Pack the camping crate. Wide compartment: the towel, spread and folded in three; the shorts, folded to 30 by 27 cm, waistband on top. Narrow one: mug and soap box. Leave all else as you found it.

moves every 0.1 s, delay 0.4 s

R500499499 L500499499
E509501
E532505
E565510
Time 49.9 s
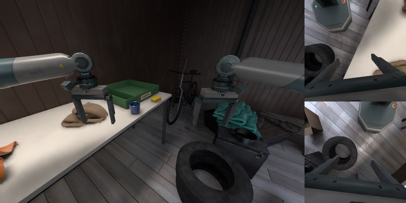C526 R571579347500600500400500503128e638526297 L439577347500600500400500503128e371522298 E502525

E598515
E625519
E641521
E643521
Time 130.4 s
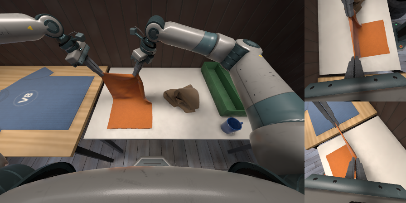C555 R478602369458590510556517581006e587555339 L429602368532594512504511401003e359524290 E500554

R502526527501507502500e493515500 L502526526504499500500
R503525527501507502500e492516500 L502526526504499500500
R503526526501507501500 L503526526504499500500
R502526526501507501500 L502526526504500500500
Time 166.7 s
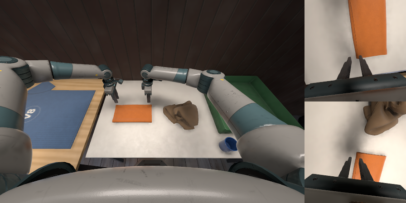C555 R496666368500600495503495400030e572585336 L432666367500600495503495400031e379559316 E500554

R500518490 L502518490
R500519493 L501519494e508509505
R501518496e495508497 L501518497e508510505
R501515498 L501515498
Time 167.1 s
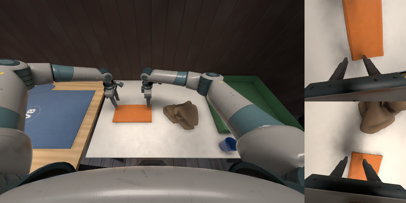C555 R496671362501600490503490400060e572589334 L433671361501600491503491400060e379561316 E500554

R501510499 L501509498
L501504499
hold
hold
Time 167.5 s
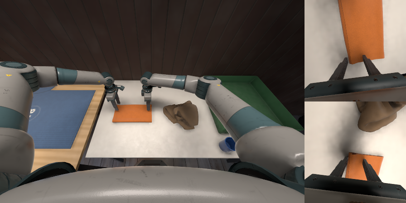C555 R496677360501599488503488401060e571592333 L433677358501599488503488401060e380564317 E500554

hold
R501500499 L500500499
R501502499 L500501499
R501503499
R501503498 L501501498
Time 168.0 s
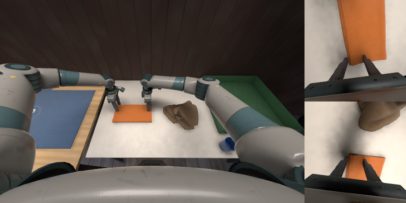C555 R496680360501599488503488401060e571593333 L433680358501599488503488401060e381566317 E500554

hold
R501502498 L501501498
L501501499
hold
L501501499
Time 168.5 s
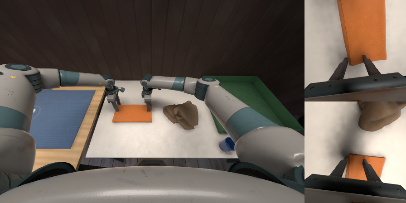C555 R496681360501599488503488401060e570594333 L433681358501599488503488401060e381567317 E500554

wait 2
R501502499499500501490 L501501498500500500490
R501502499499500501490 L501501498500500500490
R501501499500500500490 L500501499500500500490
R501502499500500500490 L500501499500500500490
R501502499500500500490 L500501500500500501490
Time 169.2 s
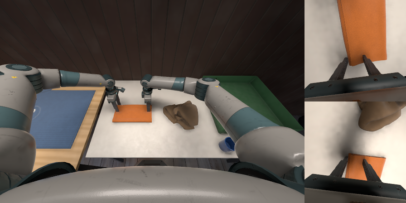C555 R496681360501599489503488401060e570594333 L433681359501599488503488401060e381567317 E500554

R501502499500501500490 L500502500500500501490
R502502500501501500490 L500502500501500500490
R502502500501500500490 L500502500501500500490
R502502501501500500490 L500502500501500500490
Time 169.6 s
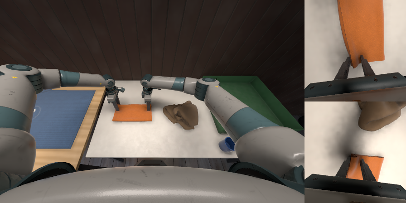C555 R495681360500599488503488401040e570594333 L433681358501599488503488401041e381567317 E500554

R502503500501500500490 L500502500500500500490
R502503501501500500492 L501503500500500500492
R502503501501500500492 L501502500501500500492
R502503501500500500494 L501502500501500500494
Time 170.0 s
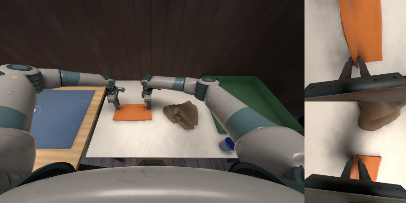C555 R495681360500599487503487401022e570594333 L433681359501599488503488401023e381567318 E500554

R502502501500501500494 L500502500501500500494
R502502501501501500494 L500502500500500500495
hold
hold
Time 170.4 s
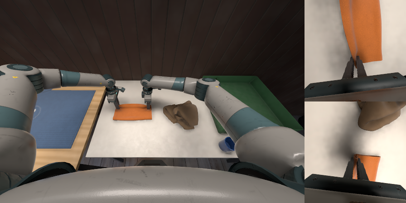C555 R495681360500599488503488401013e570594333 L433681359501599487503487401011e381567318 E500554

hold
R502503500
hold
R502502500
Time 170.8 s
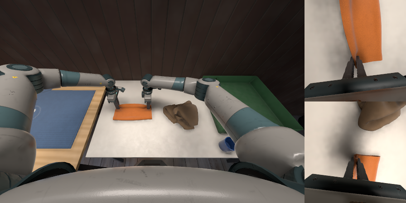C555 R495680360500599488503488401012e571594333 L433681359501599487503487401010e381567318 E500554

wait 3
R502496499 L500495498
R502490497 L500488497
R502482495 L501481494
R502476493 L501475492
R502471490 L501470490
R501468488 L500467488
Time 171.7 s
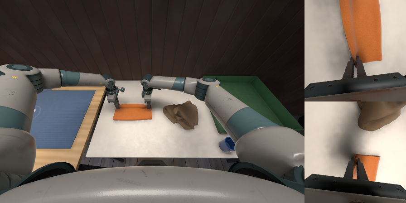C555 R495680359500599488503488401011e571594333 L433680358501599487503487401010e381567318 E500554

R501466486 L501465486
R501466483499500499500 L501465483
R501466480 L501465481
R502465479e502492503 L501466479e489480491
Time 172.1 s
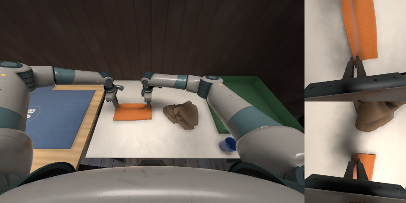C555 R496673357500599489503489401011e574591333 L433673356501599488503488401010e378562315 E500554

R502465478e506482505 L501466478
R502466479 L501465479
R502465482 L501465481
R502465483 L502465484500500500500
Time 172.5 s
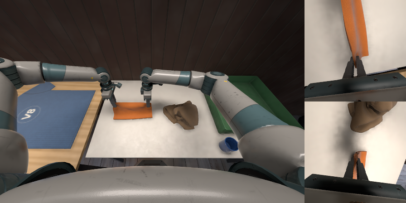C555 R496663353500599489502489401011e577586335 L433663352501599488503488401010e373556312 E500554

R503464486500500500500 L503464485
R505464486 L505463487501500501500
R508463488501500500500 L507463487
R510464488501500500500 L510463488e500479498
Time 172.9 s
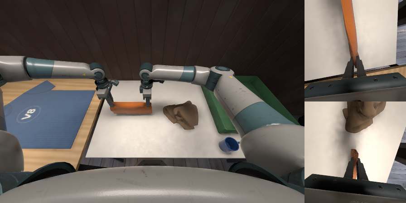C555 R496650345500599489502489401011e579580337 L433650344501599488503488401010e369549308 E500554

R511464490 L511464489501500500500
R511466490 L511466491
R511468493501500500500 L510468492
R510471494 L510471494
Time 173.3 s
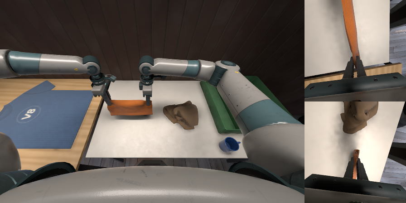C555 R497638341500599489503489401011e582574338 L435637340500599490503490401010e366543305 E500554

R510475495 L509474495500500500500
R508479496 L509478497501500500500
R506486497 L506486497
hold
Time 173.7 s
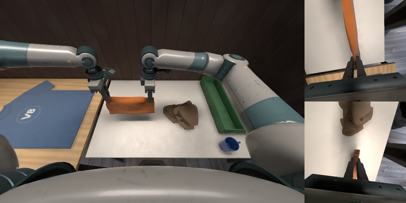C555 R501625338500600491503491400011e585567339 L438625337500600491503491400010e366536303 E500554

hold
hold
hold
L501499499
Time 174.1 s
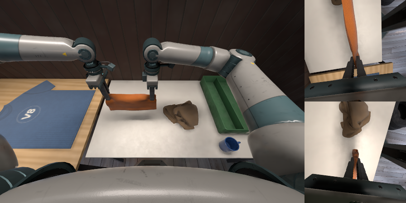C555 R503618337500600491503491400011e587563339 L441618336501600492503492400010e367533304 E500554

hold
hold
hold
hold
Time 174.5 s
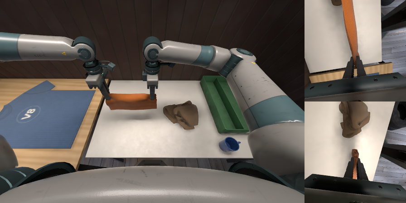C555 R503618337500600491503491400011e587563339 L441617336501600491503491400010e367532303 E500554

hold
hold
B502497497
B507489491
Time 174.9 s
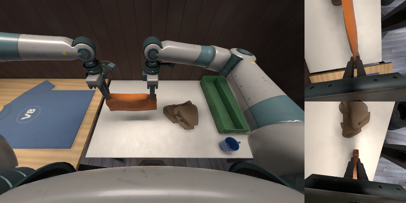C555 R503618337500600491503491400011e587563339 L441617336501600491503491400010e367532303 E500554

B513478484
B519468477
B524459470
B527452464
